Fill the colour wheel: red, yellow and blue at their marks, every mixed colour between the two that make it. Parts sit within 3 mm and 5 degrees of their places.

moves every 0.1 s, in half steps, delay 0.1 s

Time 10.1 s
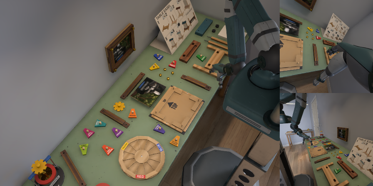C554 R602801490499600500471500596096t515488623i521606624m504606625e602671504

hold
Rm500498500
Ri498500500m500481499
Ri496500500m500456485
Ri495500500m501444462
Ri496500500m502456456
Rm502480467
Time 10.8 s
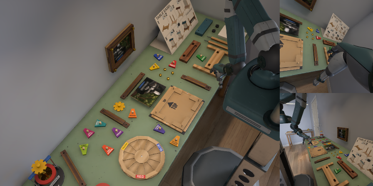C554 R602801490499600500471500596074t515488623i517605624m505549593e602671504

Rm501495485
Rm501498493
Rt500501501i500498501m500500495
R496500500t500511502i500484500
R492500501498496500500t500512502
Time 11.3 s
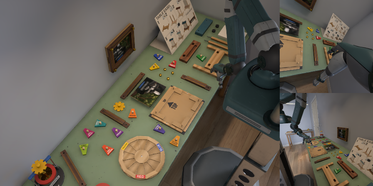C554 R602801490499600500471500596068t515489623i516601625m506544575e602671504

R476498503492490497500t500514501
R451496503486482495500i500490487
R434492497483474492500i500488484
R423486488477470490500t500501497i501490485
R422476478475470487500t500505493i501491493
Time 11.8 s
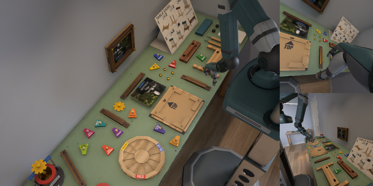C554 R589800489507599487455515588042t515504624i516578610m506544574e591659494

R427466468475472485500t500510485i501490498
R436458457476472483500t500511484i501488500
R445450450476472481500t500510487i501488500
R456440443476474479500t501509494i501488500
R466432440476478477500t502510498i501495500
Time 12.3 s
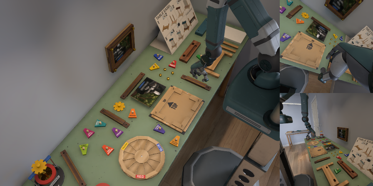C554 R575787477528591470438541567019t516519607i518562608m506544574e582639474

R478428441478480478500t502511500i501495500
R487432446480484480500t501509500
R496448461486488484500t500509500
R500470480493494491500t500509499
R501486492496498496500t500500498i500496498m500500499
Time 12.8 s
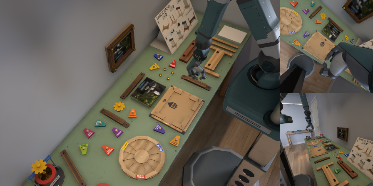C554 R572772465546581462438559551003t517533607i519557608m506544574e586627459

Rt500501500i500500499m500499500
Rt500501500m500499500
Ri500502501m500500501
Ri500500501
Rt501504498i501495498m500501498 B504500505
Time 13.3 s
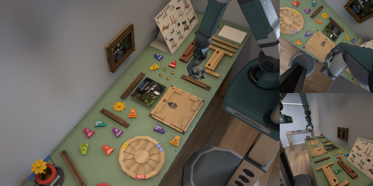C554 R572771465546580462438560551000t517535606i519557608m506543574e586627458

Rt500502499i500498499m500500499 B514500517
Rt500501500i499501500m500500501 B528501533
Rm500500501 B541502548
R492502501 B551503559
B557503566
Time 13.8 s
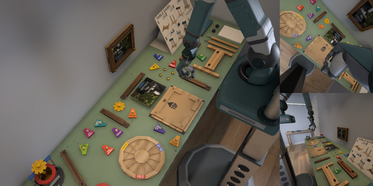C554 R553771465551580469432560542000t518537606i519557608m506544574e567627460

B559504568
B557504567
B551503559
B543502548
B531501536
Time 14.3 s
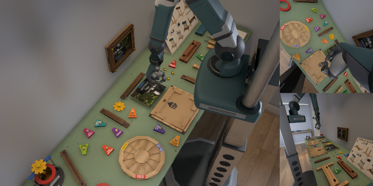C554 R521771460557580480425560526000t518537606i518557608m506544574e539627459

B518501521
R506498501
hold
hold
hold
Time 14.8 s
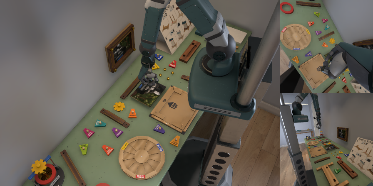C554 R514771458558580483423560522000t518537606i518557608m506544574e529627457

hold
hold
hold
hold
R500504500
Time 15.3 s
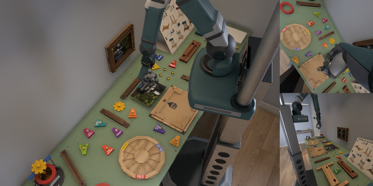C554 R514771457558580483423560522000t518537606i518557608m506544574e529627457

R500514500e500514500
R500526500e502526500
R500536500e502536500
R500544500e498542500
R500552500e492550503
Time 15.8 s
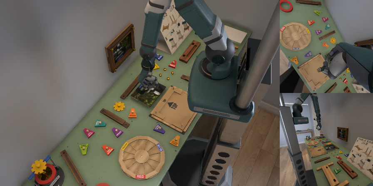C554 R514779457558580483423560522000t518537606i518557608m506544574e528635457

R500550500e492548501
R498542500e498542500
R500540500e500540500
R500538500e502538500
R500538500e502540500
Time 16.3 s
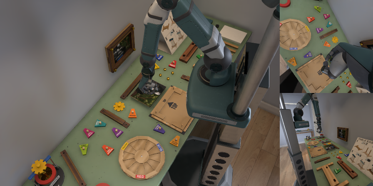C554 R514791457558580483423560522000t518537606i518557608m506544574e527644458

R500538500e502538500
R500540500e500540500
R500538502e502540500
R500540502e502540500
R500540500e500540500
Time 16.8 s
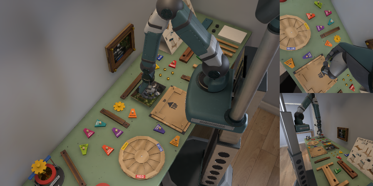C554 R514802458558580483423560522000t518537606i518557608m506544574e527658458

R500540500e500540500
R500540500e502540500
R500544500e500542500
R500542500e500542500
R500540500e500540500
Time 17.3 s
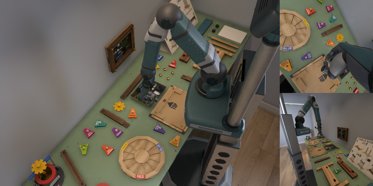C554 R514814457558580483423560522000t518537606i518557608m506544574e527669458

R500540500e500540500
R502534500e506536499
R500524500e515528495
R500514500e510516497
hold
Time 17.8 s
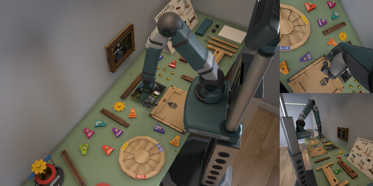C554 R514822457558580484423560522000t518537606i518557608m506544574e529677457

hold
R503502508500498500500
R508502521500492500500
R517500548500482500500
R526500577500472500500
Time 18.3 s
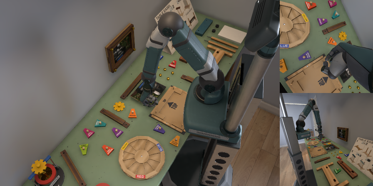C554 R516822463559580488422560517000t518537606i518557608m506544574e530677461

R536500602500464500500
R540500617500458500500
R544500621500456500500
R544502621500454500500
R543502623500454500500
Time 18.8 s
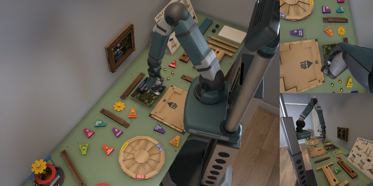C554 R526822491560580508421560490000t518537606i518557608m506544574e537678475

R543500623500454500500
R545500623500454500500
R545500623500454500500
R545500623500456500500
R545500623500456500500
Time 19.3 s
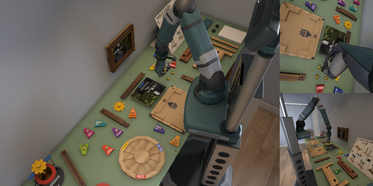C554 R539822529550580533434560455000t518537606i518557608m506544574e549683494

R545506623502454500500
R543518623502454500500
R544542621502456500500
R541568613500460500500
R531580588500468500500
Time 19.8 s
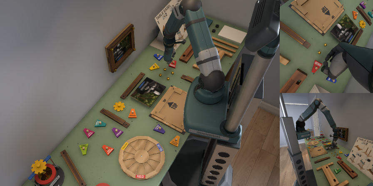C554 R550831562533580550457560432000t518537606i518557608m506544574e557698511

R520578558502478500500
R509556527
R501530508502496500500
R500512502
hold
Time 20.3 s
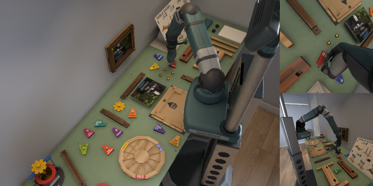C554 R553843570527580553464560428000t518537606i518557608m506544574e558710518

hold
hold
Rt501505506
hold
Rt501503507
Rt499496507
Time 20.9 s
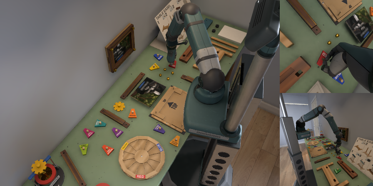C554 R553843570527580554464560429000t519541611i518557608m506544574e558710518

Rt498492507
Rt498492506
Rt498494504
Rt499496503
Rt499497503
hold
Rt500498502
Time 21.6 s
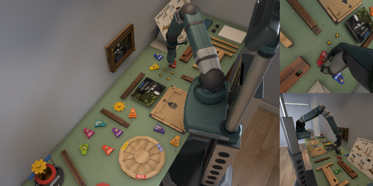C554 R553843570527580554464560429007t516529623i518557608m506544574e558710518

hold
Rt501500500
R498504498t501500500
R496508498
R494512497t501500500
R496516498
R498524498t501500500
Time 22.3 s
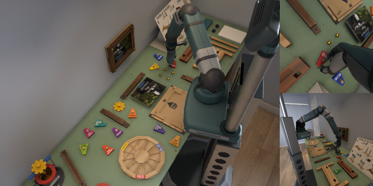C554 R552845570527580554464560429006t517529623i518557608m506544574e558711518

R500526500
R500522500
R500518498
hold
hold
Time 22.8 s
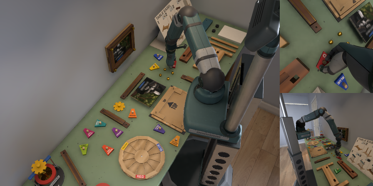C554 R552851569527580554464560429006t518529623i519557608m506544574e557716520

hold
R500502500t500494500
Rt501507500
Rt501508499
Rt501508499
Rt501509498
Rt502509498
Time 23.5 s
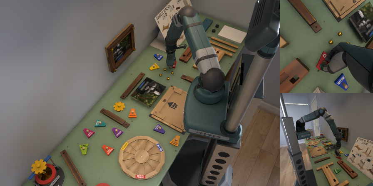C554 R552851569527580553464560429001t519534623i519557607m506544574e557716520

hold
Rt502507499
hold
Rt501506498
Rt501505498
hold
R500500500
R500492500
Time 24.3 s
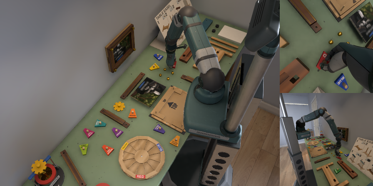C554 R552851569527580553464560429000t520536623i518557608m506544574e557716520

R500478500
R498450496t505504499i500499500
R495430487
R488436463500498500500t504503499
R479456431500494500500t501502499
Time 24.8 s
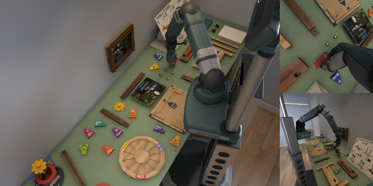C554 R551838565527580554464560428000t525538622i518559608m506544574e557704515

R470476402500492500500t498501500
R464492382500492500500t496501500
R463500373500492500500
R463502373498490500500
R463500373498490500500
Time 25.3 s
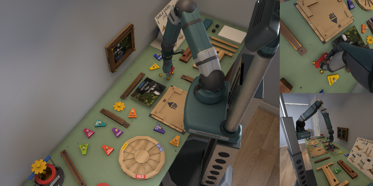C554 R541835535522580556470560426000t522537623i518558608m506544574e548693503

R461500371500490500500
R461500371500492500500
R461502371498492500500
R461502371498490500500
R461500373500490500500
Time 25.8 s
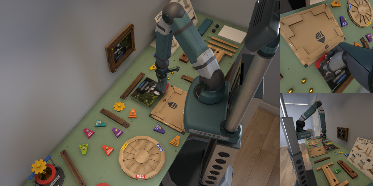C554 R532835503518580558476560424000t521537623i518558608m506544574e535689490

R461500373500490500500
R461500371500490500500
R459502371500490500500
R459502371500492500500
R459502371500492500500
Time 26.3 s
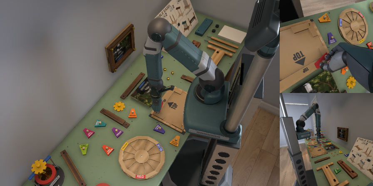C554 R521835468512580559483560422000t521537623i518558608m506544574e519688463

R459500373500490500500
R459500371500490500500
R457502371500490500500
R459502371500492500500
R459502371500492500500
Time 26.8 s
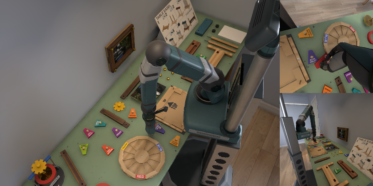C554 R511835433508580560491560421000t521537623i518558608m506544574e517688430

R457500371500490502500
R457500369500490502500
R457500369500492500500
R459502373500492500500
R463506388500492502500
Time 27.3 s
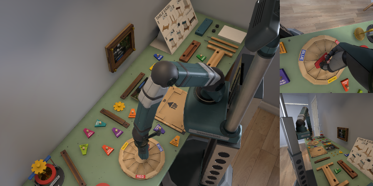C554 R500835398503580561497561420000t521537623i518558608m506544574e522693408

R469512408498492502500
R478530441
R489544471
R495540489
R498526498
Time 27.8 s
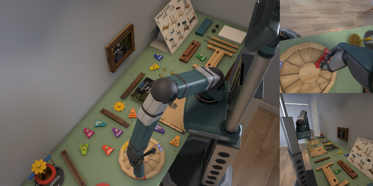C554 R494842380500580560501560420000t521537623i518558608m506544574e521703396

hold
R500502502
hold
hold
R502500498500486500500
R504500498500474500500
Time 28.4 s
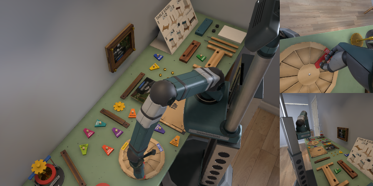C554 R494845380499580560501560420000t521537623i518558608m506544574e520706395

R504500498500470500500
R502498496500470500500
R502498496500470500500
R504500498500472500500
R502500498500482500500
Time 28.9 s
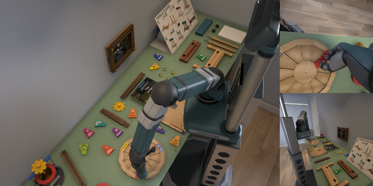C554 R494845379484580558522560423000t521537623i518558608m506544574e522705394

hold
R500504500
R500510502
R500510500
R500508500
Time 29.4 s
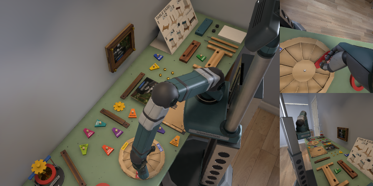C554 R495846379479580556528560425000t521537623i518558608m506544574e521706393

R500508500
R500510502
R500510504
R500508504
R500506502t502502500
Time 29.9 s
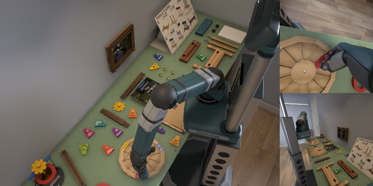C554 R495849380479580556528560425000t521537623i518558608m506544574e521708393

Rt503502499
Rt503502499
hold
Rt500495501
Rt500496500
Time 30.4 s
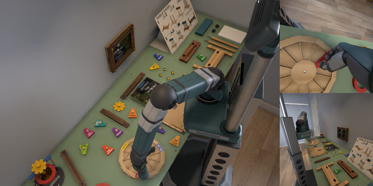C554 R494849380479580556528560425000t525537623i518557608m506544574e520709393

hold
Rt498499500
Rt497500500
Rt497500500
Rt498500500
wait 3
R500490500
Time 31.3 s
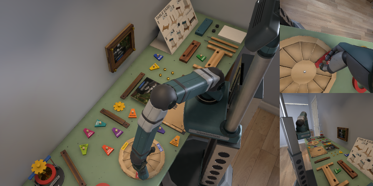C554 R494849380479580556528560425002t521533623i518557608m506544574e520709393

R500478502
R502458504
R503442512500504500500
R504450537500510500500
R507470565500514500500
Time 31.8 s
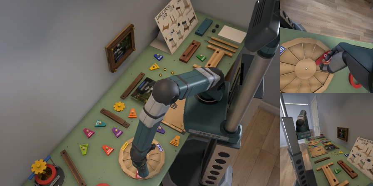C554 R495839382480580557526560424002t521533623i518557608m506544574e523699398

R510486596500522498500
R512494618500526498500
R513498628500528500500
R515500630500530500500
R515500628500530500500
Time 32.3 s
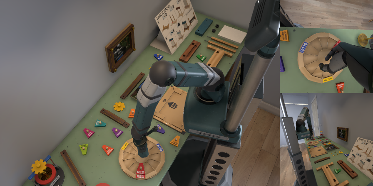C554 R498836408491580559511560421002t521533623i518557608m506544574e519693411

R515500630500530500500
R515500630500530498500
R515500630500530498500
R513500630500528500500
R513500630500528500500
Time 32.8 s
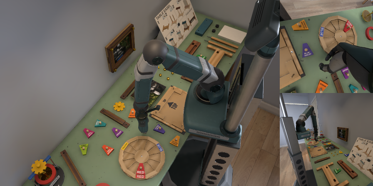C554 R503836446511580559486560421002t521533623i518557608m506544574e514690443

R514500632500530500500
R512500632500530500500
R512500632500530500500
R512500632500530500500
R512500632500528500500
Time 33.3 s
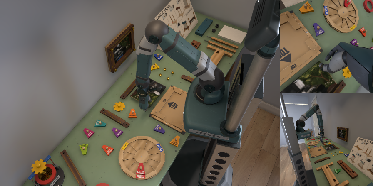C554 R507836482527580554465560428002t521533623i518557608m506544574e519691471

R512500632500528502500
R512500634502530502500
R514500634500530500500
R514500634500530500500
R512500634500530500500
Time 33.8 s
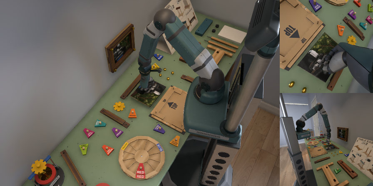C554 R512836518541580544447560441002t521533623i518557608m506544574e529697492

R512500634502528500500
R512500634502528502500
R513502628502528500500
R512506618500526500500
R509520587500520500500
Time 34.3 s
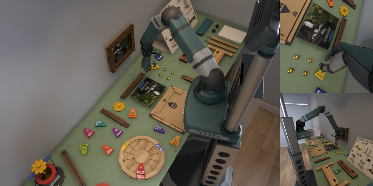C554 R516837553551580532432560457002t521533623i518557608m506544574e537709508

R504532555502512500500
R501528526
R499520508
hold
hold
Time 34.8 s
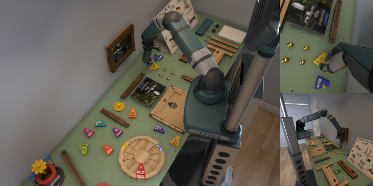C554 R517843563554580527429560463002t521533623i518557608m506544574e538717512

R500500500
R500500500
R500502500
R500508498
R502518496
R500526498
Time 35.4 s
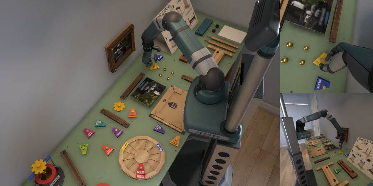C554 R517844563553580528429560463002t521533623i518557608m506544574e538719513

R500530500
R500526500
R500520498
R500510500
R500504500
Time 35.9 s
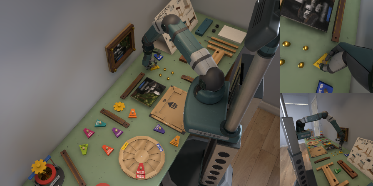C554 R518851563553580528429560463002t521533623i518557608m506544574e537723514

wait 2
Rt498496500
Rt499508498
hold
Rt500508499
Rt502509498
hold
